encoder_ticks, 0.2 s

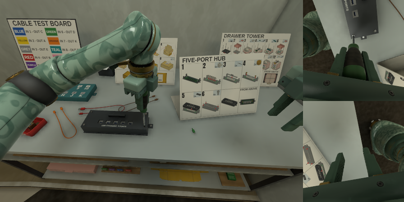R joints 114 72 -77 124 -125 140 92, 377 -323 232, 0 0 -100, -100 0 0, 38. L joints 97 17 -68 99 148 -147 -156, 462 46 190, 1 2 -100, 90 -44 0, 29. Torso joints 275. Base. Camera 175 3 465, 74 4 -68, 5 -100 0
3346,2864,1169,3458,625,3641,3095,38,3146,2236,1273,3171,3728,380,276,29,275,0,0,2048

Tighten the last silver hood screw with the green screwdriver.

3346,2864,1169,3458,625,3642,3095,38,3121,2228,1307,3170,3755,325,136,19,274,0,0,2048
